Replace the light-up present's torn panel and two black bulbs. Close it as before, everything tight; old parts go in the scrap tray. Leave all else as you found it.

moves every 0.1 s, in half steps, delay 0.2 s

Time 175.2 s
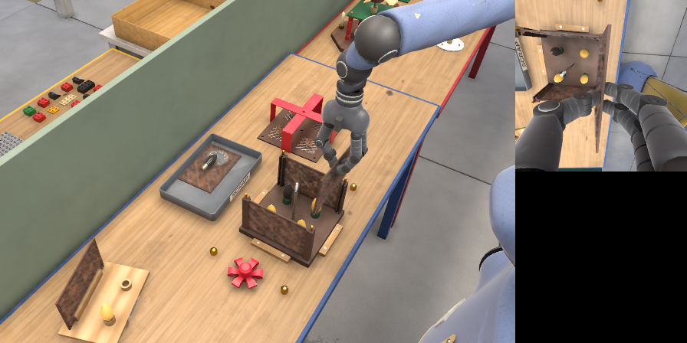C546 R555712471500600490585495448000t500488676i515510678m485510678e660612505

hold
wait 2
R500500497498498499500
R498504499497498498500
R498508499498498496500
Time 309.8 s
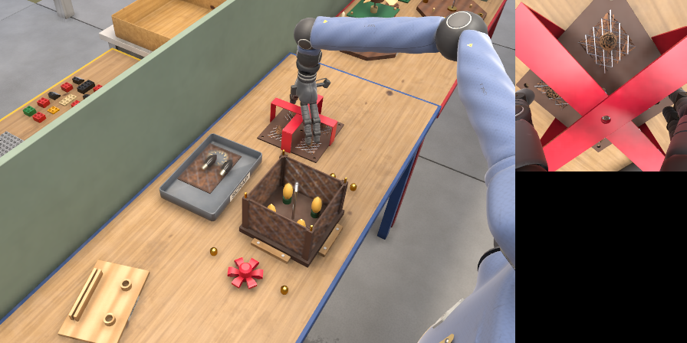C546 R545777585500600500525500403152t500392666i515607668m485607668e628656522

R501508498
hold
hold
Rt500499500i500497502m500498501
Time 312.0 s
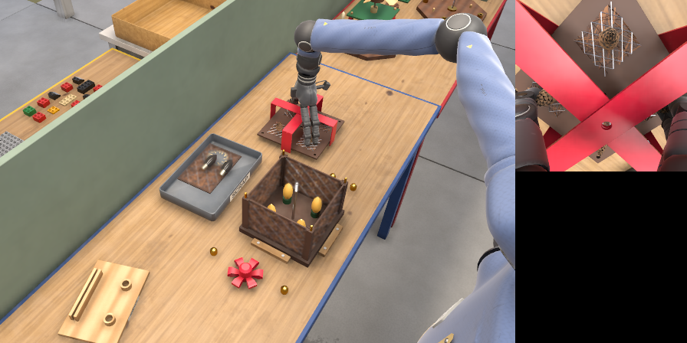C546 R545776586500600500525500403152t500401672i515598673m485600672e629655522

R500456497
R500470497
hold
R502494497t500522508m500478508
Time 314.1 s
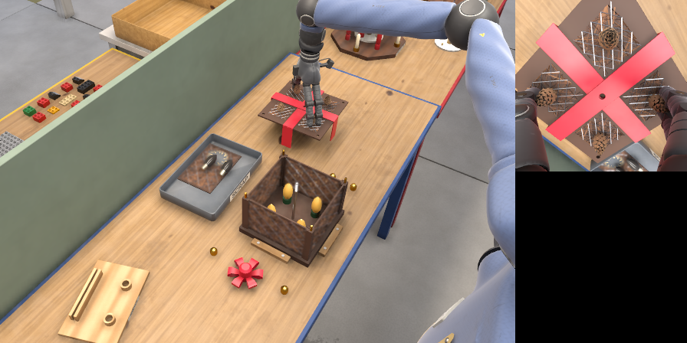C546 R545754585500600500525500403152t500400671i515597673m485600672e632646520

R499398494e482456487
R497396493e480456486
R498398489e480450483
R498402474e483440478
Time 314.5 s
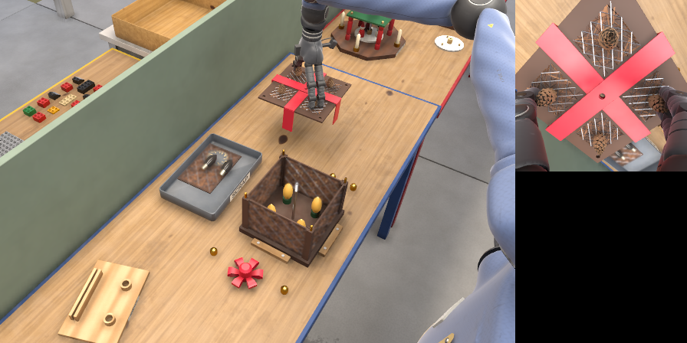C546 R545734585499600500525500403152t500400671i515597674m485599672e632637518

R494406457e491434474
R493424434e505442476
R490442417e517456480
R488468406e521476488
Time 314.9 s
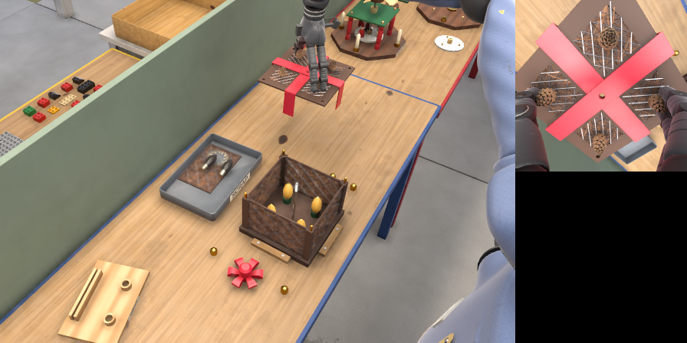C546 R544714576500600500525500403152t500400671i515597674m485599673e634621512

R486482402498502499500e522488493
R487492398e519482491
R487496398e515474486
R486496395e514482490
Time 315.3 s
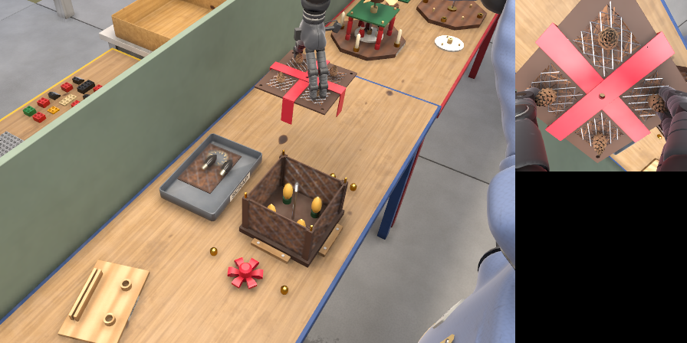C546 R542709559500600501524501403152t500400671i515597674m485599673e639616510

R486496395e512494496
R487496398e510500500
R487496398497502500500e506500499
R485496396e503500500
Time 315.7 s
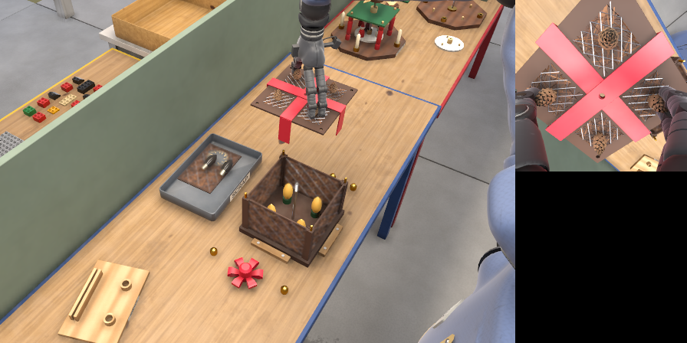C546 R539710538500600501524501403152t500400671i515597674m485599673e643612507

R485498396e497500500
R485496396e493498500
R485496396e491496499
R486496395e487496498
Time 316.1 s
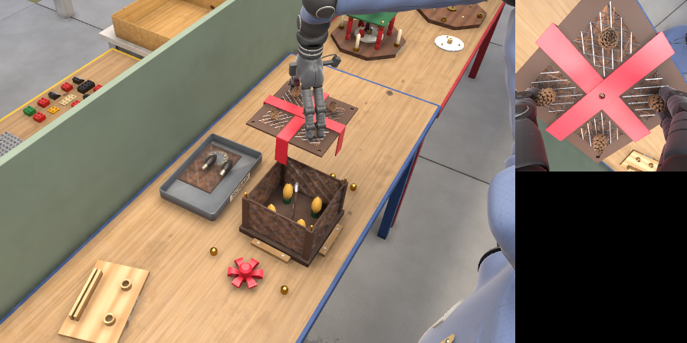C546 R536710517500600501523501403152t500400671i515597674m485599673e644610506

R487498398497502500500e484496498
R486506405e480498501
R488518413e478504504
R490534434
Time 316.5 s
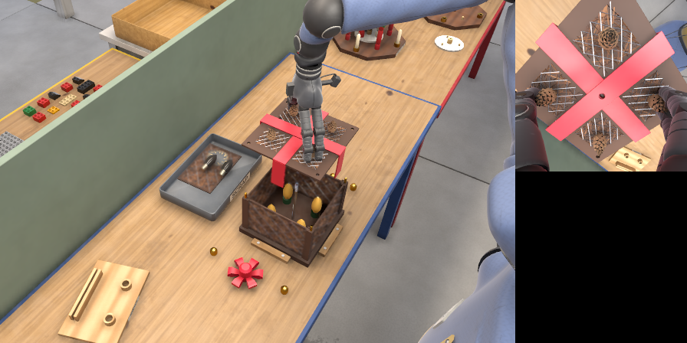C546 R533710496500600501522501402152t500400671i515597674m485599673e641608505

R494546457
R496554478
R499560487e490532517
R500560493e488532516
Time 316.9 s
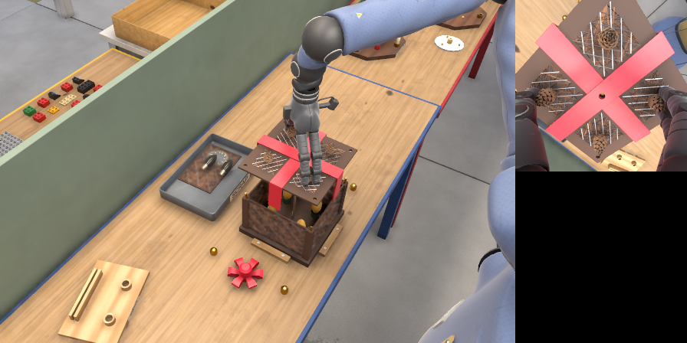C546 R532718484500600501522501402152t500400671i515597674m485599673e636609506

R501556496e491532516
R501546496e494532515
R501534496e497538518
R502516497e502530514
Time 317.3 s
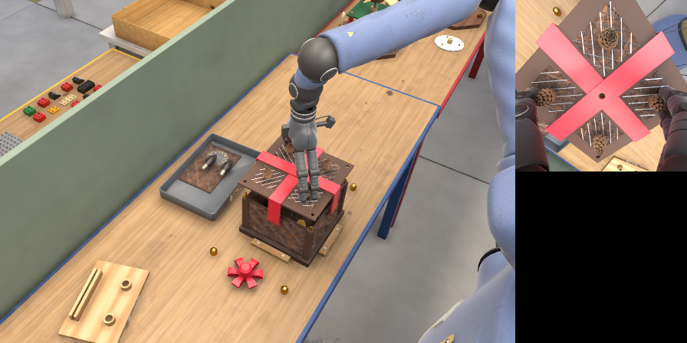C546 R532733484500600500522500402152t500400671i515597674m485599673e632616510

R501502498e504518508
hold
hold
hold
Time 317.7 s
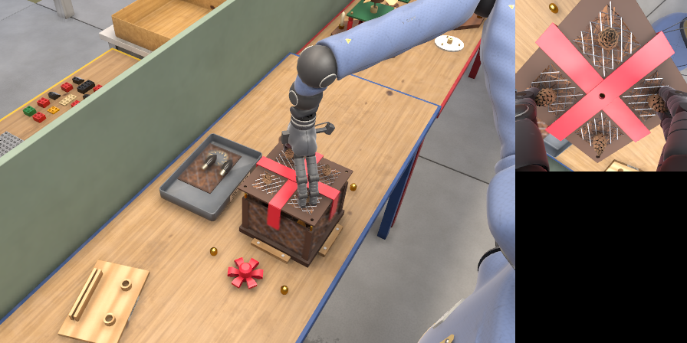C546 R532736484500600500522500402152t500400671i515597674m485599673e632619511

R500500497
R501504496498500499500
R501506496
R500506497
R500506497
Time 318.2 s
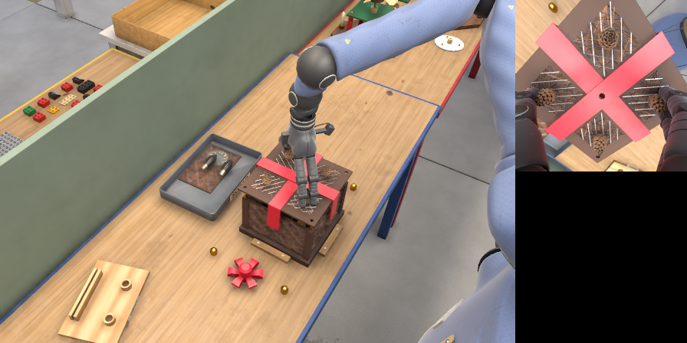C546 R532736484500600499522499402152t500400671i515597674m485599673e632620512

R501506496
R501506496
R500496497
Ri500483506
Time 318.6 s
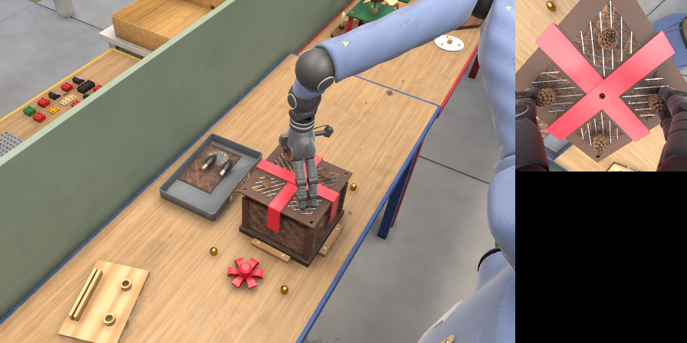C546 R532738484501600499522499402152t500400671i515597674m485599673e631621512

hold
hold
hold
hold
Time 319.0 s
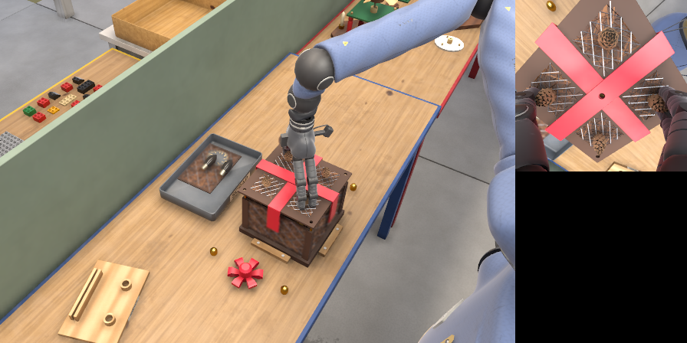C546 R531738484501600499522499402152t500400671i515597674m485599673e631621512

R501492496
R501490496
hold
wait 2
R500496497
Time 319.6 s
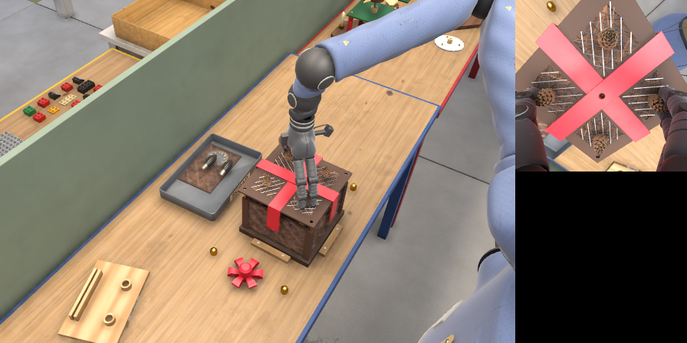C546 R532737484501600499522499402152t500400671i515597674m485599673e631621512

R498498499499502502500
R498502499
R500506500
R500506497
R500496497
hold
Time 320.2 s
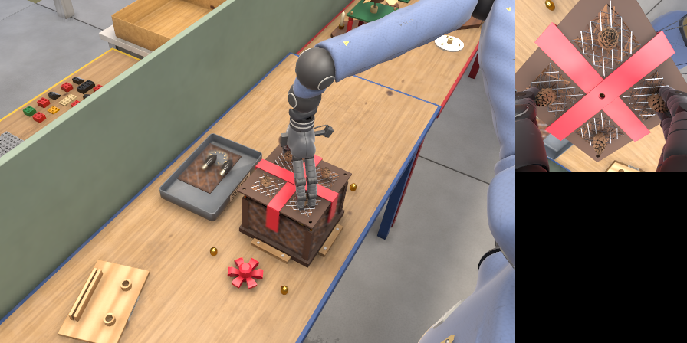C546 R531738484500600498521499402152t500400671i515597674m485599673e632622512

hold
hold
hold
hold
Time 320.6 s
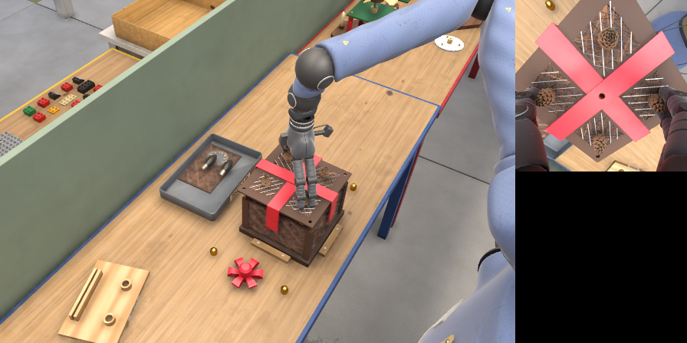C546 R531738484500600498521499402152t500400671i515597674m485599673e632622512

R501492496
R501490496
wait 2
R501494498
hold
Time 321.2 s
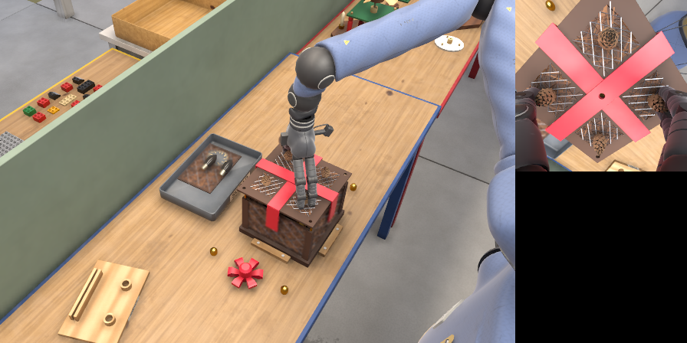C546 R531737484500600498521499402152t500400671i515597674m485599673e632622512

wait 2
R499496494
R500500493
R501502491
R502504494
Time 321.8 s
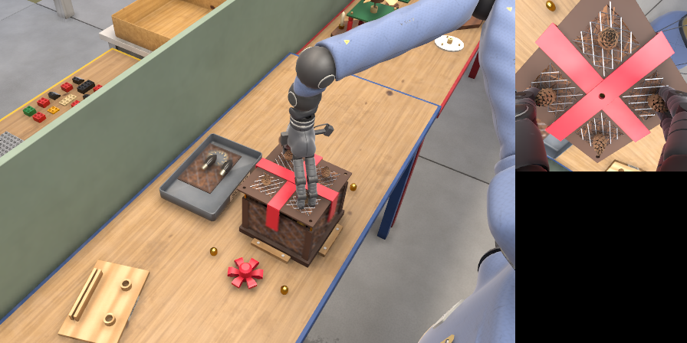C546 R531737484500600498521499402152t500400671i515597674m485599673e632622512

R501506496
R500510497
R501494498i500484506m500478508
R501494498
